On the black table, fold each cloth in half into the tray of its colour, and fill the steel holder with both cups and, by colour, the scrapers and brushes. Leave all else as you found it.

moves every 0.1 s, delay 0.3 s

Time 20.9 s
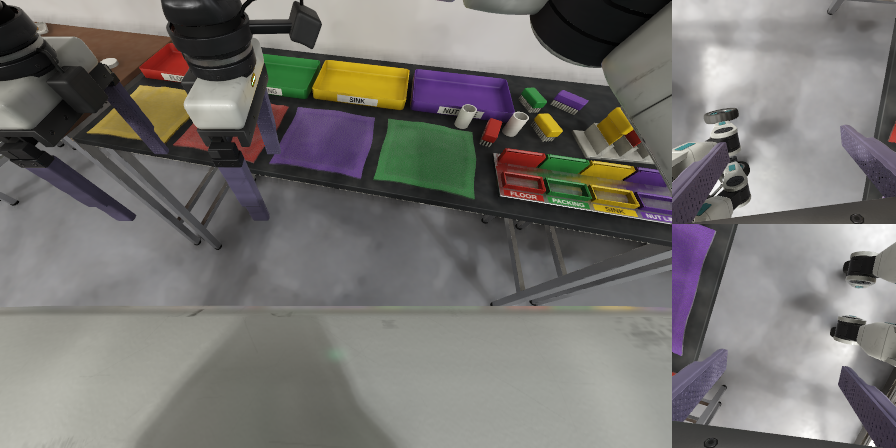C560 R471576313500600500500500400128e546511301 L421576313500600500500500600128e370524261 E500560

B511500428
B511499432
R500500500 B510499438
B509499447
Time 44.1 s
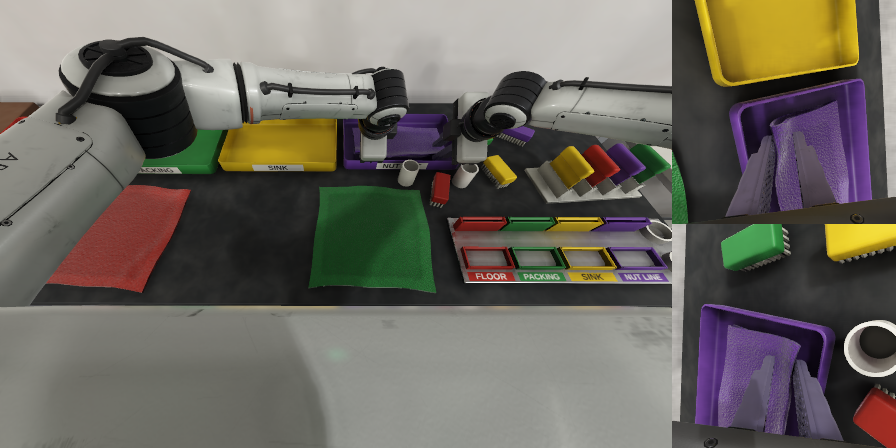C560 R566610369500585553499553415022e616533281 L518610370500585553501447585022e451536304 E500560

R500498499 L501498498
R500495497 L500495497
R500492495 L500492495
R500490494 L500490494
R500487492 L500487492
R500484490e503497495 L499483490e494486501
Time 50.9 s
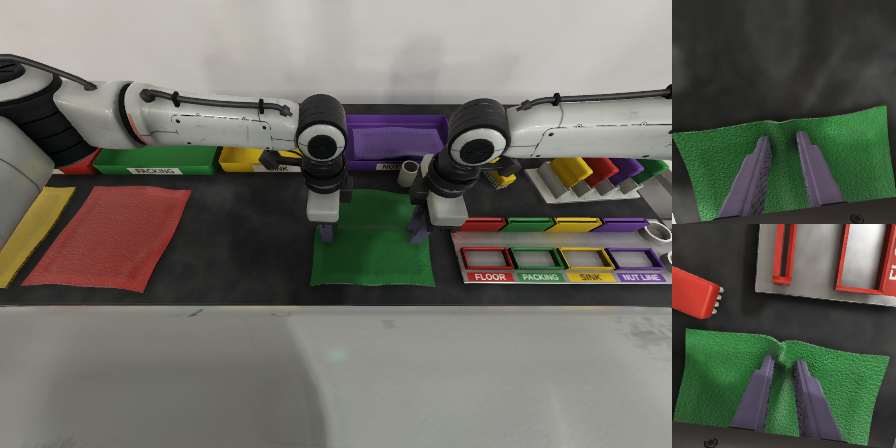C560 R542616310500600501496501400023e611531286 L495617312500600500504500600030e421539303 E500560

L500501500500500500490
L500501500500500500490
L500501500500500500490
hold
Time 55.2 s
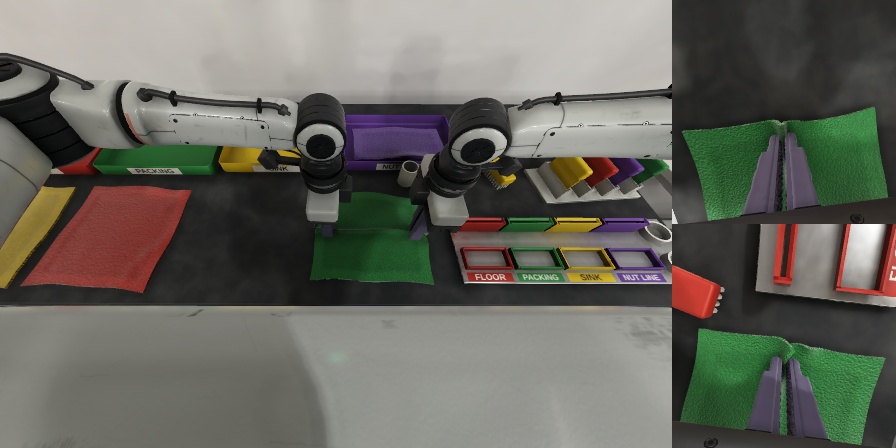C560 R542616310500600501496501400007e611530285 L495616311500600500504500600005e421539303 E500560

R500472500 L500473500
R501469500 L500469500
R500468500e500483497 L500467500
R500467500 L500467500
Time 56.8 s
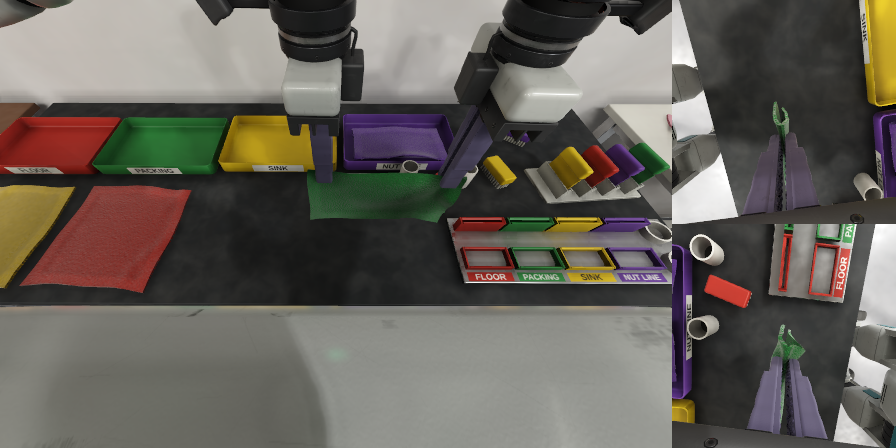C560 R542571309500600500496500400006e612511281 L495571311500600500504500600005e421515301 E500560

L500500500
hold
hold
hold
hold
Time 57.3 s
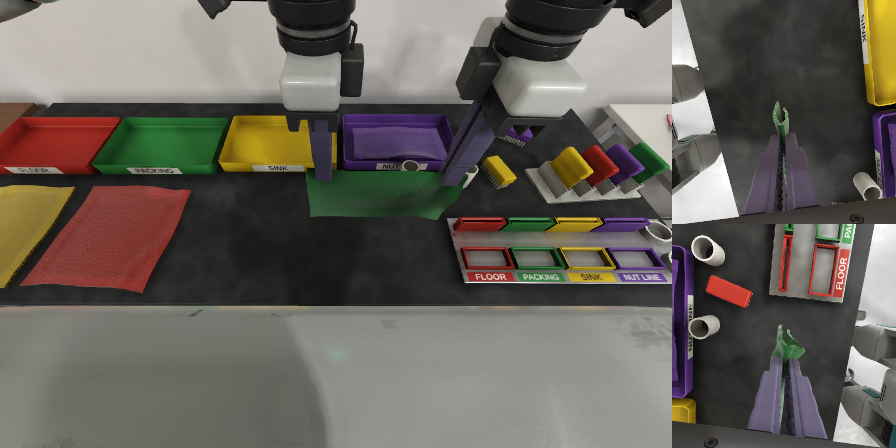C560 R542570310500600500496500400006e612511281 L495570311500600500504500600005e421515301 E500560

B499500503
B498500509
B497500517
B496500524
B495500530
L499500500 B493500537
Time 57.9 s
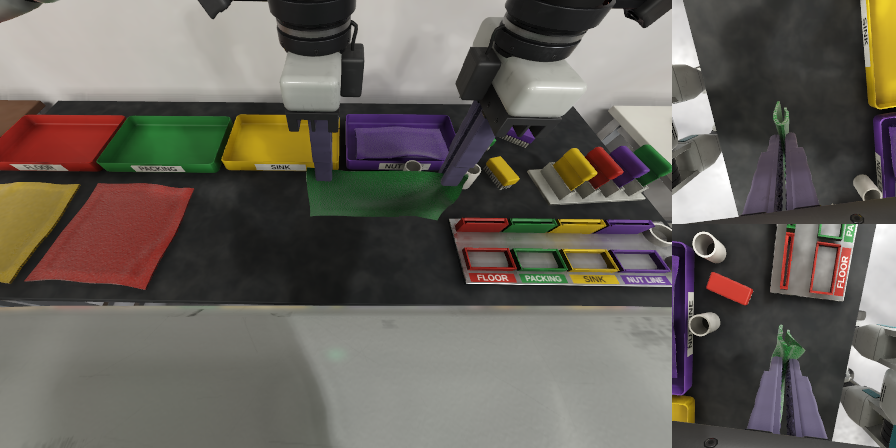C560 R542570310500600500496500400006e612511280 L495570311500600500504500600005e422515302 E500560

R499499500 B492500544
B491499549
B491499555
B490499560
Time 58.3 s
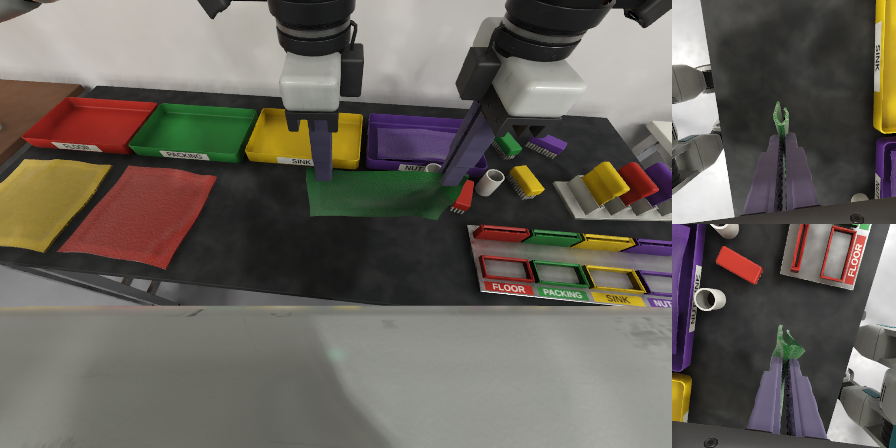C560 R542570310500600500496500400006e613511279 L495570311500600500504500600005e423515303 E500560

B489500565
B488500569
B487499573
R500500500 L499500500 B486499576
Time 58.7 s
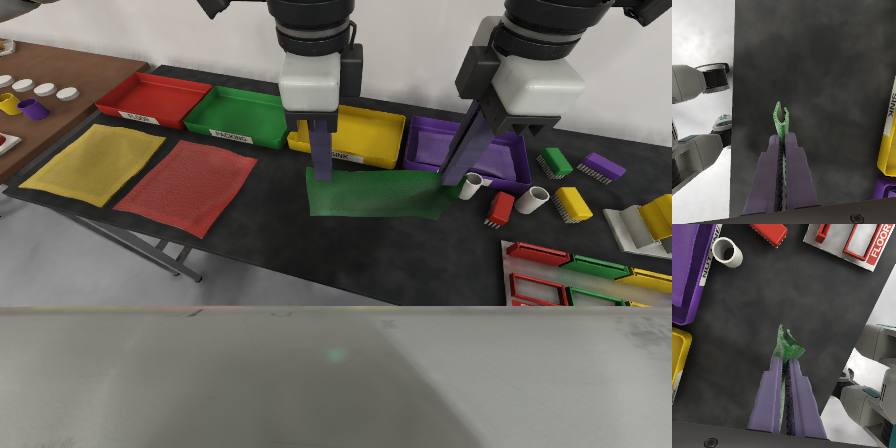C560 R542570310500600500496500400006e613511279 L495570311500600500504500600005e423515303 E500560

B486499579
B486499581
B486499582
R500500500 B485499583
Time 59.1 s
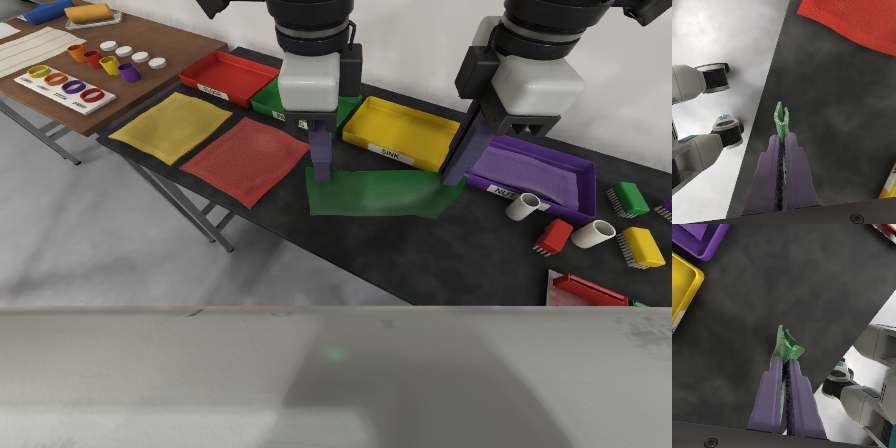C560 R542570310500600500496500400006e613511278 L495570311500600500504500600005e423515304 E500560

L500500499500499501500 B485499583
B486499583
B486499582
B486499580
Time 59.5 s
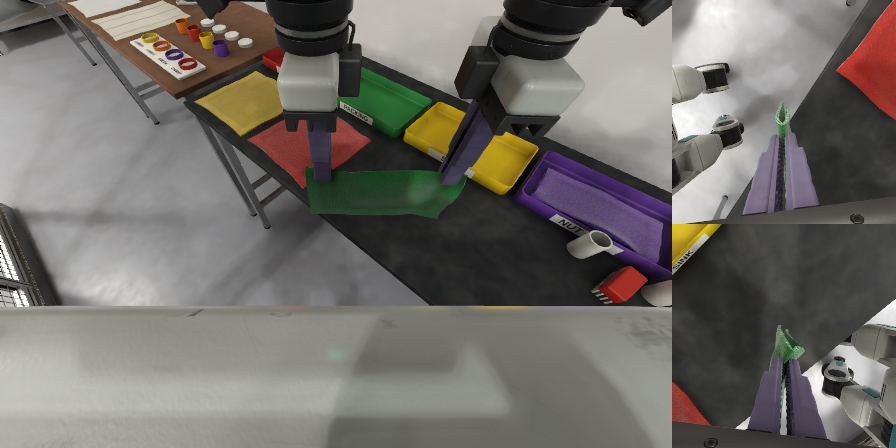C560 R542570310500600500496500400006e613511278 L495570311501600500504500600005e424515304 E500560

L500499500 B486499577
B487499575
B488499572
B488499567
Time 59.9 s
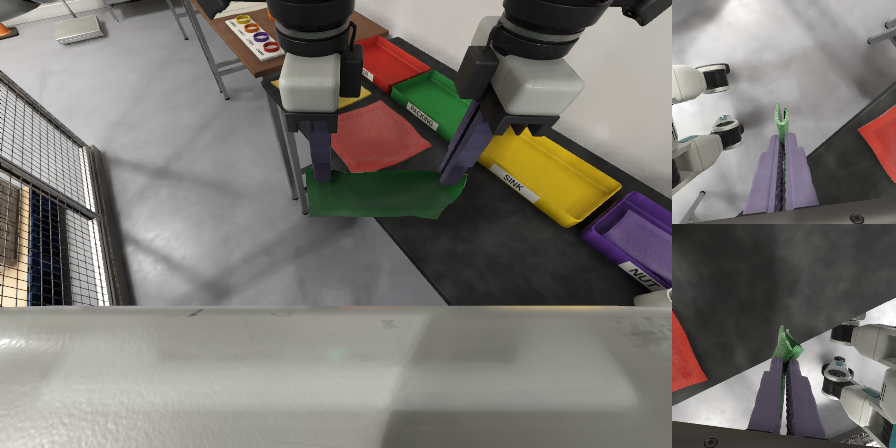C560 R542570310500600500496500400006e613511279 L495570311500600500503500600005e424515304 E500560

B489499563
R501500499 B490499558
B491500553
B492500547
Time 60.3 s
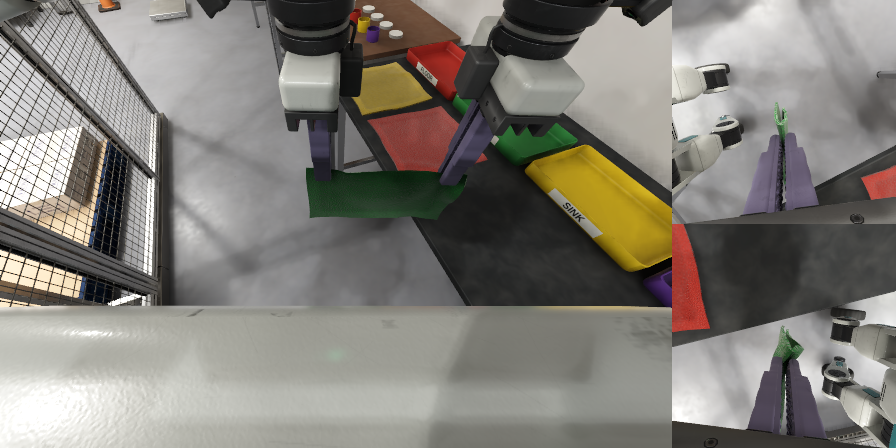C560 R542570310500600500496500400006e613511279 L495570311500600500503500600005e423514303 E500560

L500500500 B493500541
L501500500 B494500534
B495500527
R501500500 B496500520
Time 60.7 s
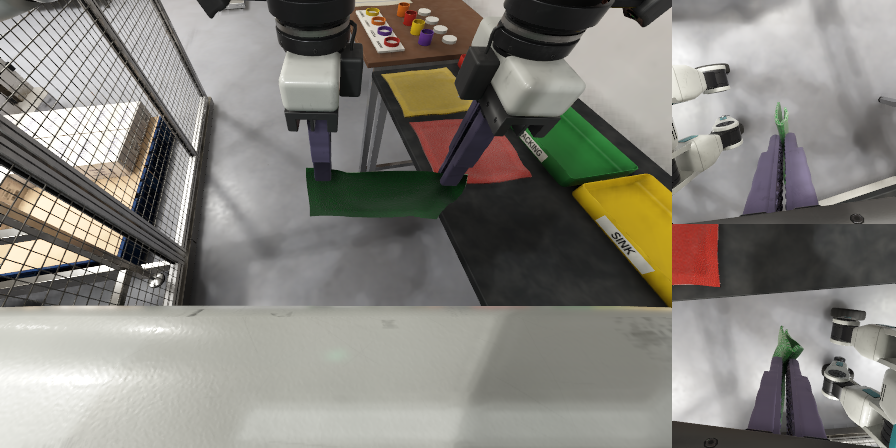C560 R542570310500600500496500400006e612511280 L495570311500600500503500600005e423515303 E500560

B497500514
L501500500500501500500
B502500501
B508500500
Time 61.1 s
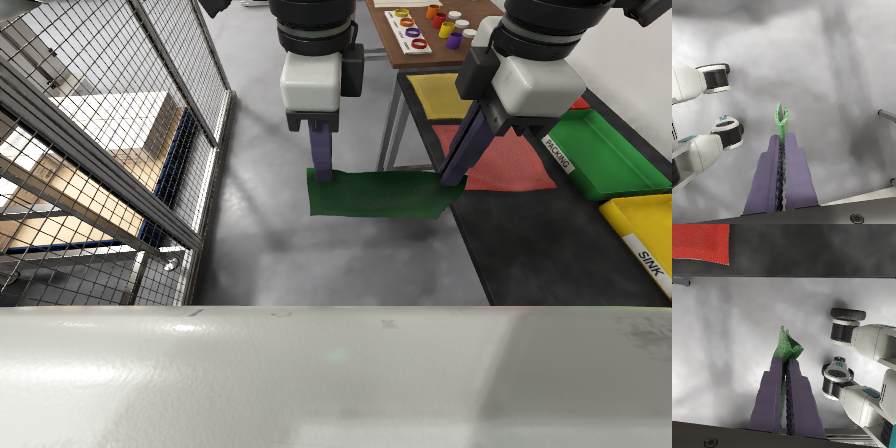C560 R542570310500600500496500400006e612511281 L495570311500600500503500600005e422515302 E500560

B515500500
L500501501499499500500 B522500500
L500501501 B528500500
B534500501
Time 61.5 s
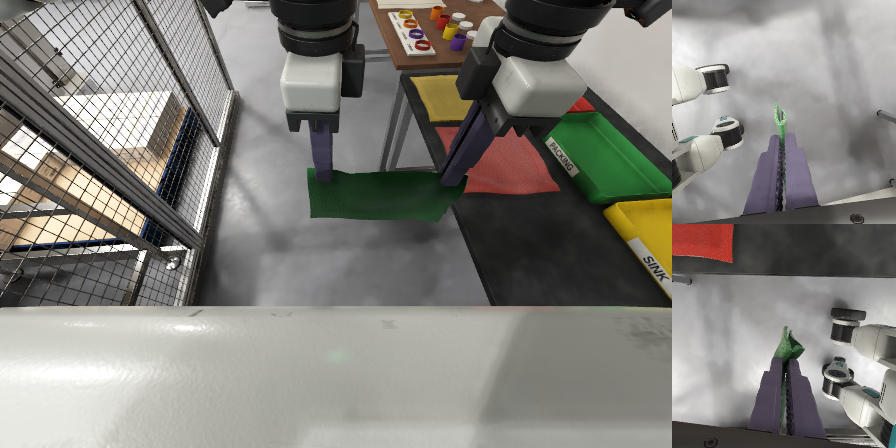C560 R542570310500600500496500400006e611511281 L495570312500600501505499600005e421515301 E500560

B540500501
B546500500
B551500500
L500500501 B555500500
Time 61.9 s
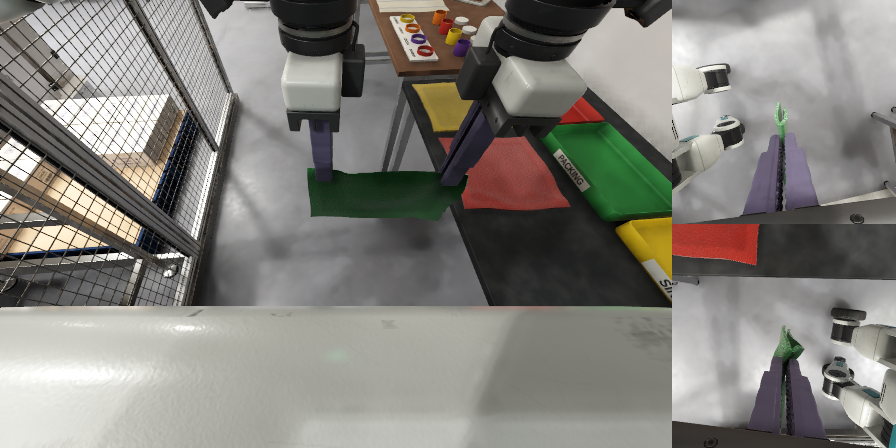C560 R542570310500600500496500400006e612511281 L495570311500600500504500600005e422515301 E500560

B559500500
B563500500
B566500500
B569500500
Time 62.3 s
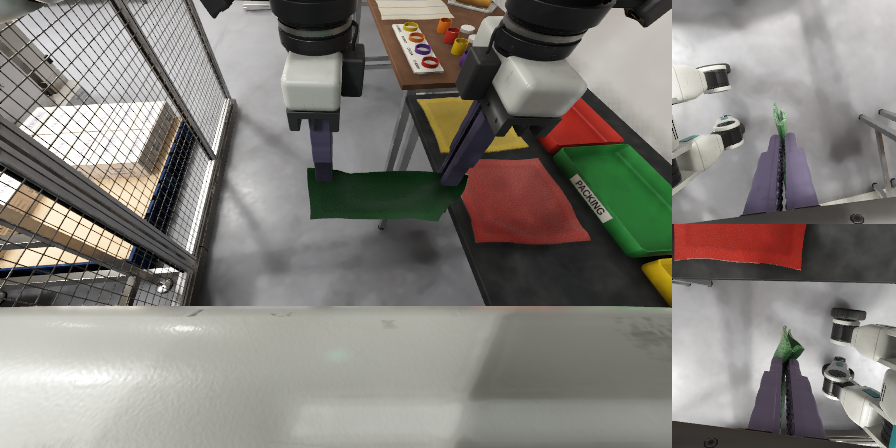C560 R542570310500600500496500400006e611511278 L495570312500600500504500600005e422515298 E500560

B570500500
B571500501
B572500501
B572500500
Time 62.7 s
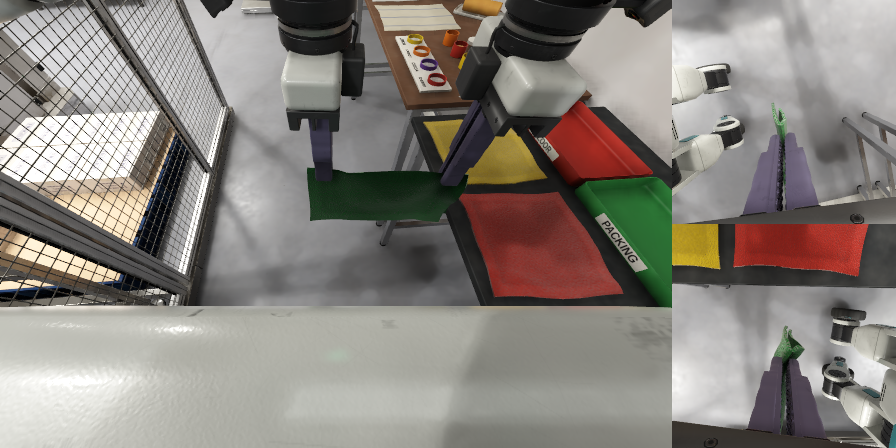C560 R542570310500600500496500400006e612511277 L495570312500600500504500600005e422515297 E500560

B570500500
B569500500
B567500500
B564500500
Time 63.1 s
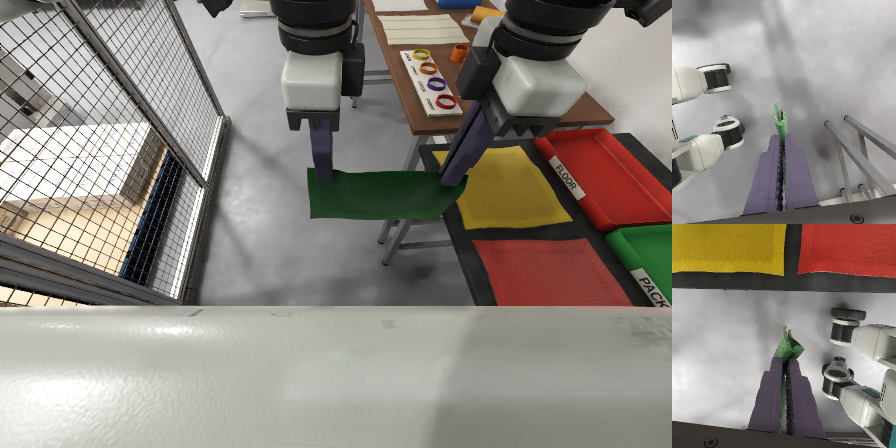C560 R542570309500600500496500400006e612511277 L495570311500600500504500600005e422515297 E500560

B560500500
B556500500
B552500500
B547500500
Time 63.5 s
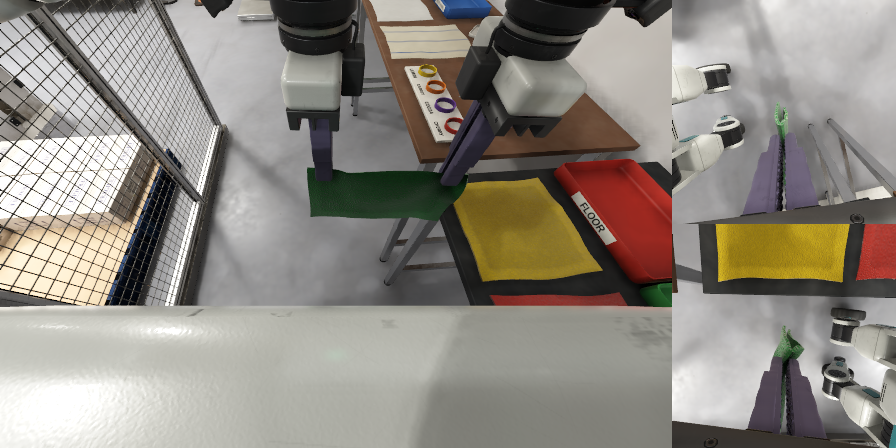C560 R542570309500600500496500400006e611511277 L495570311500600500504500600005e422515298 E500560

B542500500
B536500501
B529500501
B522500500
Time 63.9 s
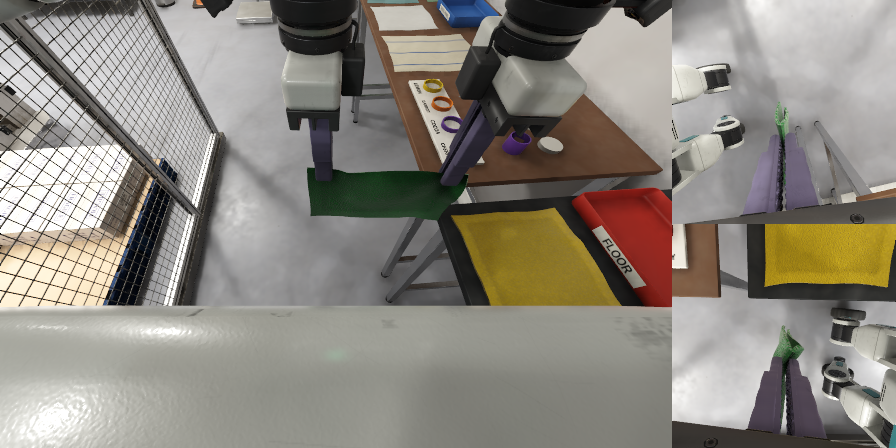C560 R542570309500600500496500400006e611511278 L495570311500600500504500600005e422515299 E500560

B516500500
B510500500
B504500499
B501500495
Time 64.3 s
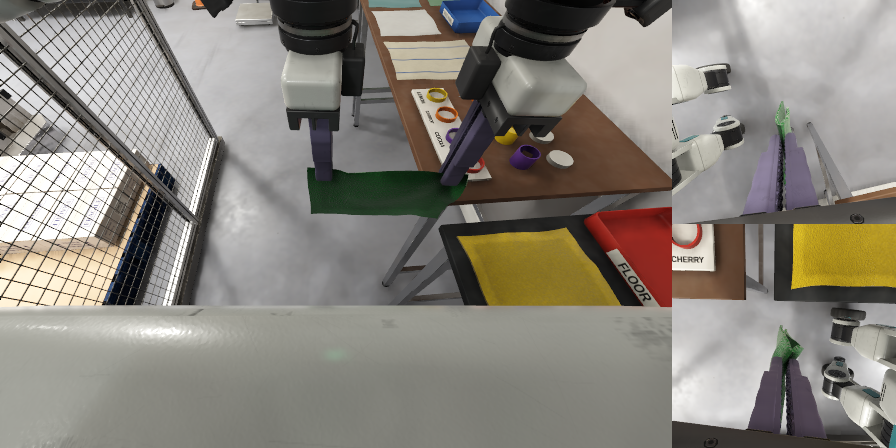C560 R542570309500600500496500400006e611511280 L495570311500600500504500600005e422515300 E500560

B501500489
B502500482
B503500475
R501500500 L501500500500500500500 B504500468
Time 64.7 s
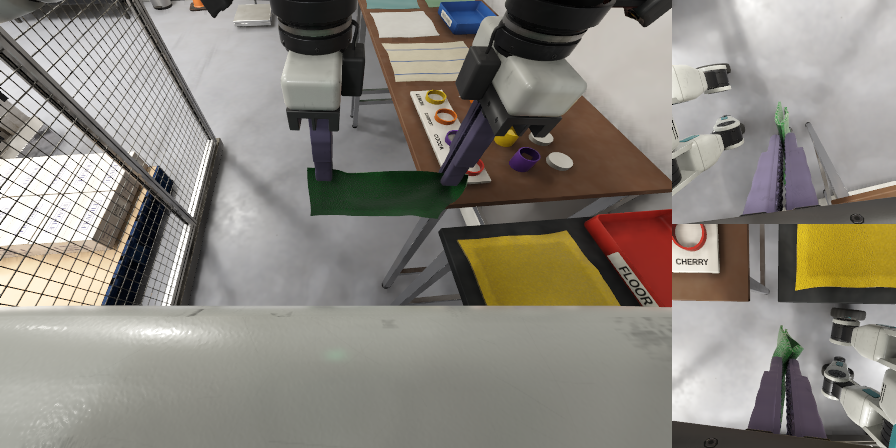C560 R542570310500600500496500400006e611511282 L495570312500600500504500600005e421515301 E500560

B505500461
B505499455
R501500500 B506499450
R501500499 B506500445
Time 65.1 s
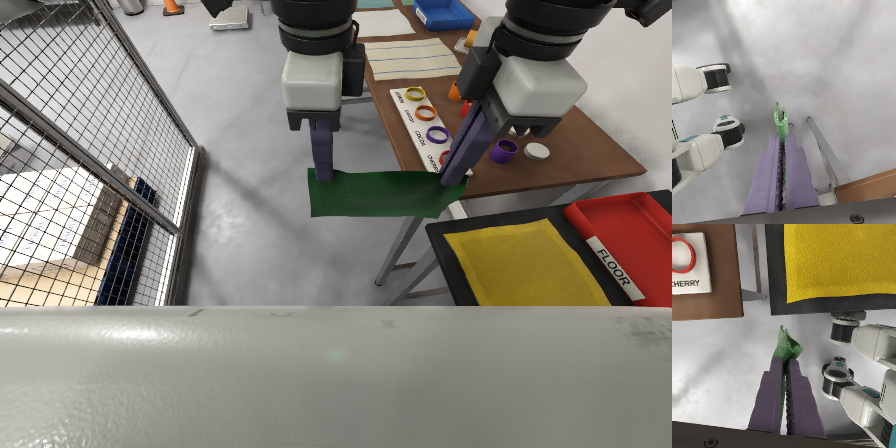C560 R543570310500600500496500400006e611511282 L495570311500600500504500600005e421515300 E500560

B507500439
L500500500500501500500 B507500435
B508499431
R501500500500501500500 B508499427
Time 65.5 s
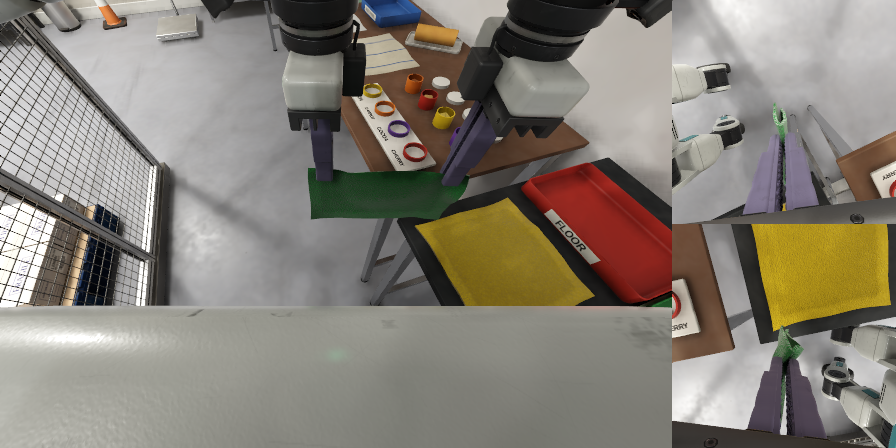C560 R543570309500600500496500400006e610511283 L495570311500600500504500600005e420515299 E500560

B508499423
B509500421
B509500419
B509499418
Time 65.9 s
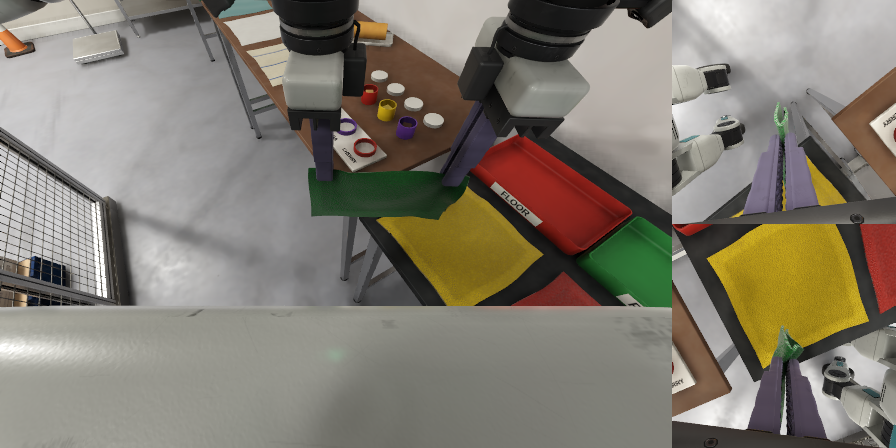C560 R543570309500600500495500400006e610511283 L495570311500600500504500600005e419515298 E500560

B509499417
B510499417
B510499417
L500500500 B509500418
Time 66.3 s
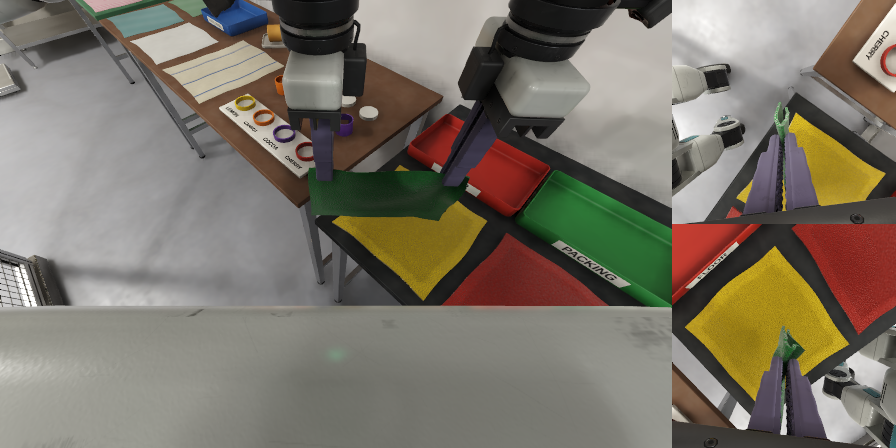C560 R543570309500600500495500400006e610511283 L495570312500600500504500600005e419515298 E500560

B509500419
B509499422
B508499425
B508499428
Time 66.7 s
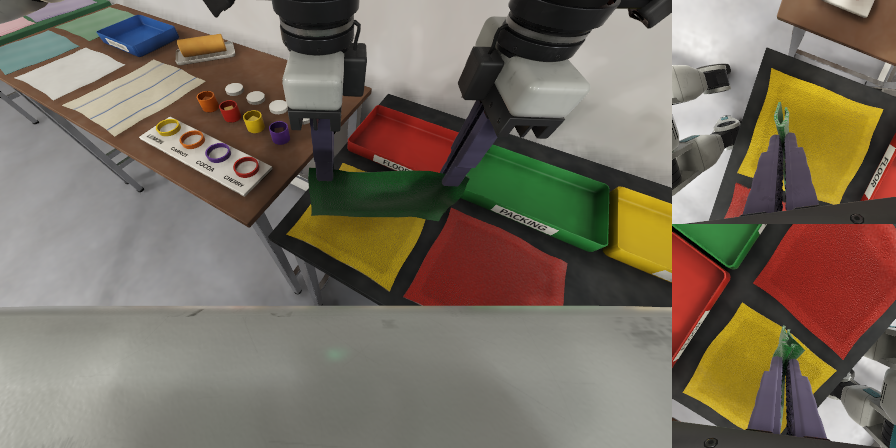C560 R543570309500600500495500400006e610511283 L495570311500600500504500600005e419515298 E500560

B508500431
B507500435
B506500440
B506499446
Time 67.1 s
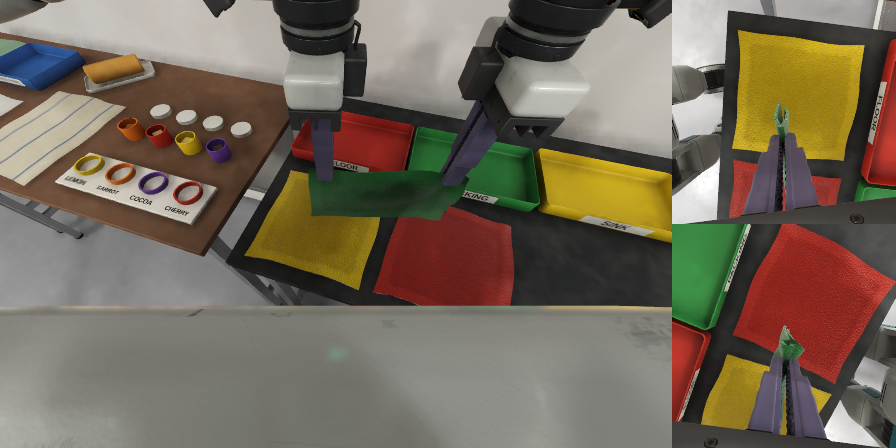C560 R543570309500600500495500400006e610511283 L495570311500600500504500600005e420515299 E500560

B506499451
L499500500 B505500457
R499500500 B504500463
B503500470
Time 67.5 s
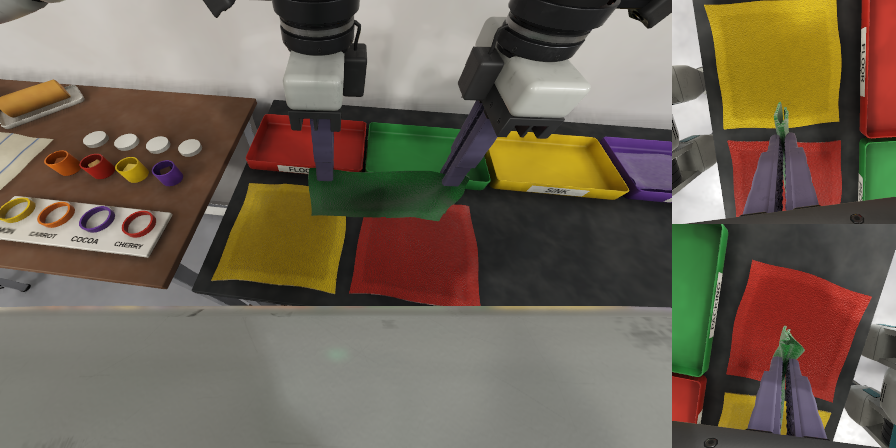C560 R543570309500600500495500400006e611511282 L495570311500600500504500600005e420515300 E500560

B503500477
B502500483
R499500501 L499500500 B501500490
hold
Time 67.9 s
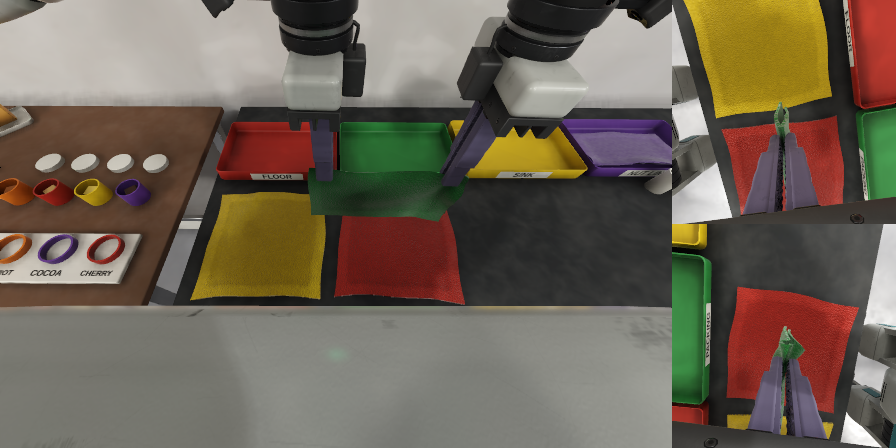C560 R543570309500600500495500400006e612511281 L495570311500600500504500600005e422515301 E500560

L499500500
hold
R500500500500499500500
hold
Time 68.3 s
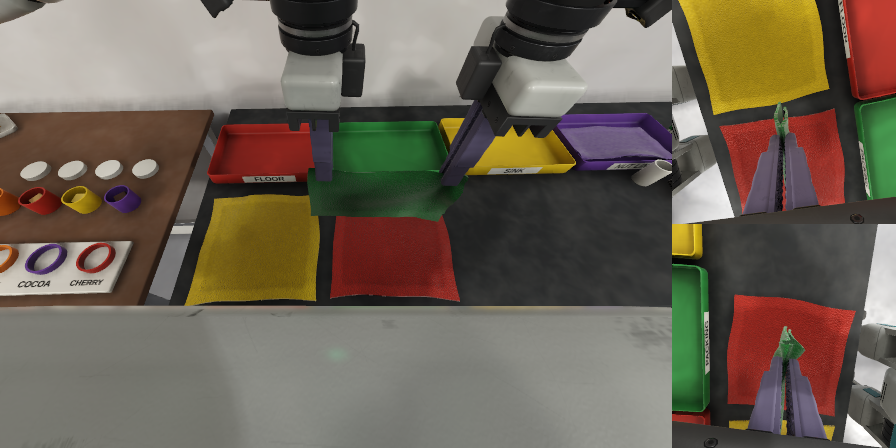C560 R542570310500600500495500400006e612511281 L495570311500600500504500600005e422515301 E500560

hold
hold
hold
hold
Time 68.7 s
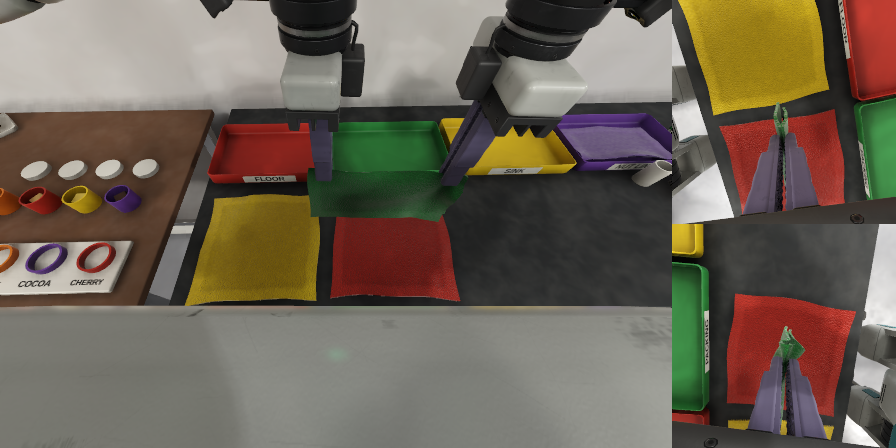C560 R542570310500600500496500400006e612511281 L495570311500600500504500600005e422515301 E500560

hold
hold
R501500504501500500500 L501500504501500500500
R502500509502500500500 L502500509502500500500
R503501515504500500500 L503500514504500500500
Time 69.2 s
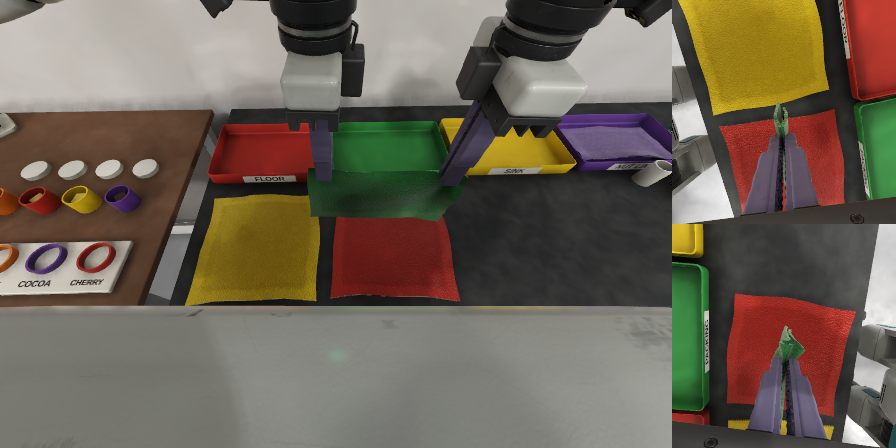C560 R542570309500600500496500400006e612511281 L495570311500600500504500600005e422515301 E500560

R504501520505500500500 L504501519506500500500
R506500526507499500500 L505501525507500500500
R507500532508499500500 L506500531508499500500
R507501536509499500500 L508500535510499499500
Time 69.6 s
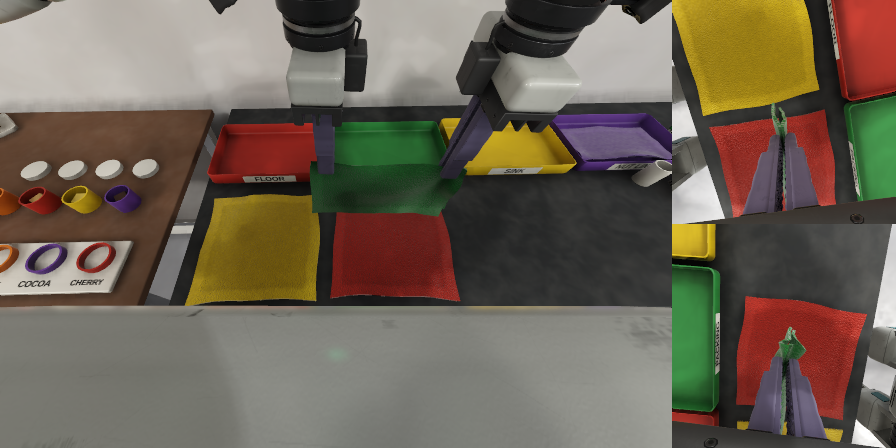C560 R543570314500600504496504400006e612512281 L496570316500600504504496600005e423515301 E500560

R508501537510499499500e500500500 L508500536511500499500
R508500537510500499500 L507500536510499500500
R508499538511500500500 L508500537510499500500e512496501
R508501539511499500500 L508500537511499500500
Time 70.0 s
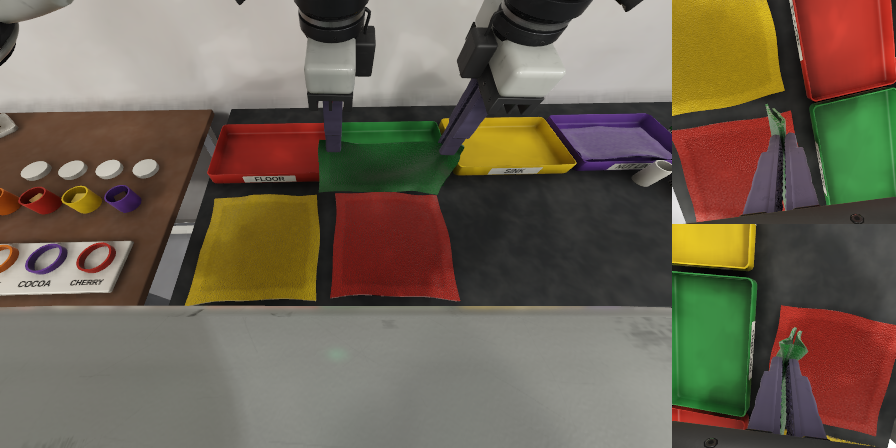C560 R546570329500599516498516401006e612513281 L499570330500599516503484599004e426514302 E500560

R508501538510499500500 L508499537511499499500
R507500538510499500500 L507500537511499499500
R507499538511499500500 L508500537511499500500
R508499537511499500500e499503502 L508499536511499500500
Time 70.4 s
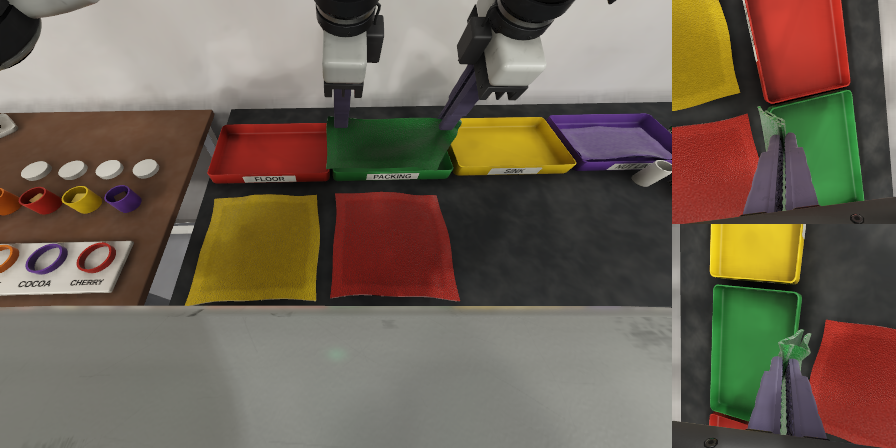C560 R550571345500595530499530405006e611514282 L502570346500595530502470595004e431514303 E500560

R508499537510499500500e498501502 L508499536510499500500
R508500538510499500500 L508500536510499499500
R508500538510500500500 L508500536511500499500
R508500536510500500500 L507500535511500500500e513501500
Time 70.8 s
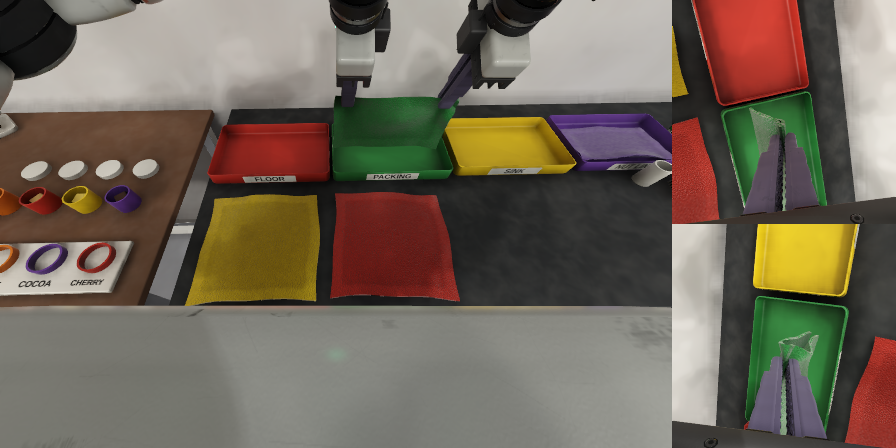C560 R553570362499590544500544410006e611516283 L506570362499590544500456590004e436515303 E500560

R506500532510499500500 L506501532510499500500
R505504525508499499500 L506504525508499499500
R503509519507500500500 L504509518506500499500
R502513512505500500500 L501513512505500500500
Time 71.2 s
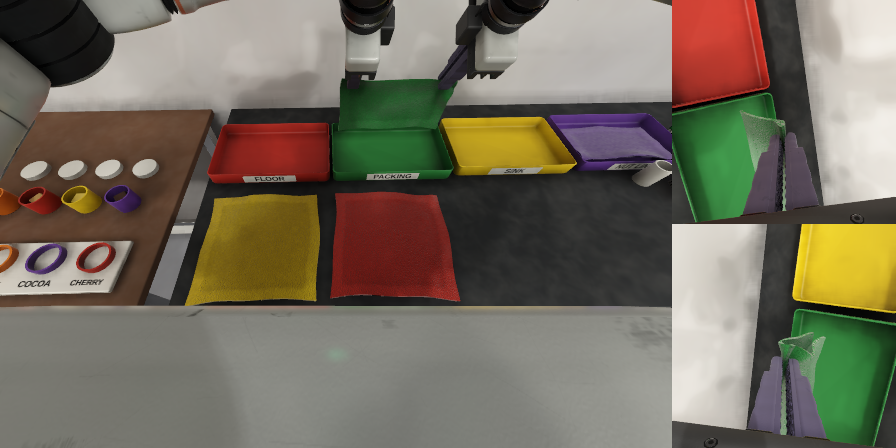C560 R556570378499583556501556417006e609518285 L509570377499582557500443582004e443516303 E500560

R501515507504500500500 L501515507504500500500
R501514504503500500500 L501514504503500500500
R500512502502500500500 L500512502502500500500
R500509501502500500500 L500509501502500500500
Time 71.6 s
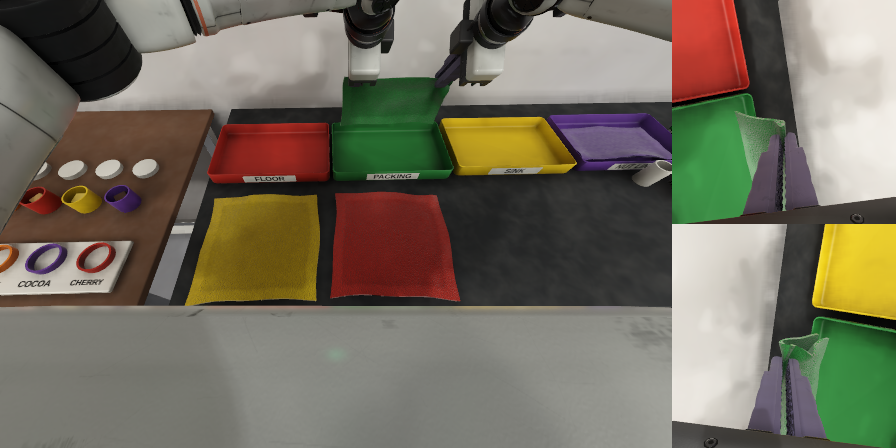C560 R558574385499578563502563422006e609522287 L510575385499578563499437578004e446520304 E500560

R500506501 L500506501
R500503501 L500503501
hold
hold
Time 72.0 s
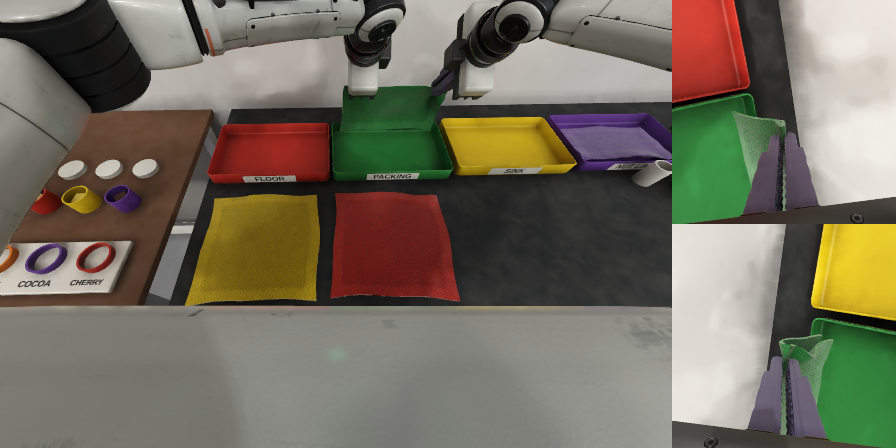C560 R558580386499576565502565424006e609525287 L510579386499576565499435576004e446523304 E500560

hold
hold
hold
R500502500 L500503500
